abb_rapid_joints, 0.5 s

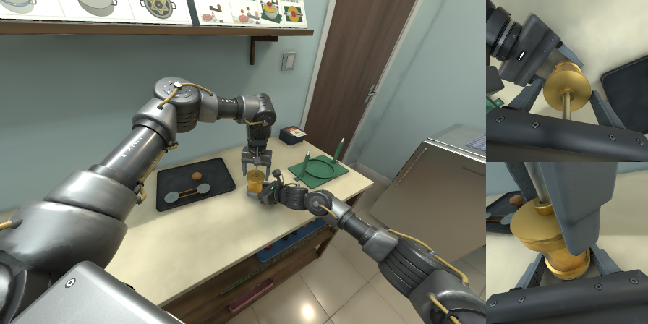R joints 61 4 -75 72 -27 -11 -120, 616 179 17, 33 83 -45, 93 -37 0, 73. L joints 107 15 -115 73 -74 22 154, 616 183 99, -1 -1 -100, -10 99 -1, 85. Torso joints 685. Base. Camera 130 34 554, 73 31 -61, 39 -92 0
T_ROB_R: MoveAbsJ [60.5,4.5,-75.1,72.1,-27.1,-10.5,-120.2], vmax, fine, tool0;
T_ROB_R: g_MoveTo 73.4;
T_ROB_L: MoveAbsJ [106.7,15.3,-115.0,73.4,-74.4,21.9,153.7], vmax, fine, tool0;
T_ROB_L: g_MoveTo 84.6;
Set_torso [684.8];
Set_base [0.0,0.0,0.0];

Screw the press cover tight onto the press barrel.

T_ROB_R: MoveAbsJ [60.5,4.4,-75.1,72.0,-27.1,-10.5,-120.2], vmax, fine, tool0;
T_ROB_R: g_MoveTo 62.0;
T_ROB_L: MoveAbsJ [107.2,15.0,-116.0,73.4,-73.8,22.6,147.9], vmax, fine, tool0;
T_ROB_L: g_MoveTo 66.6;
